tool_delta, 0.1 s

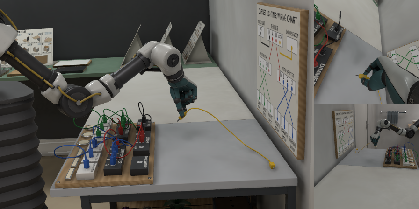R 65 418 1473, 12 98 -13, 37 8 93, 1, tips 16 35 124, 17 57 126, 7 45 63, -10 43 56, -22 42 51. Base. Camera 1363, -1 25 97, 100 6 0

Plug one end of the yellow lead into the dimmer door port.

R513484499484493470499t500514496i502486495m500500500r500500500l500500501 B500500500
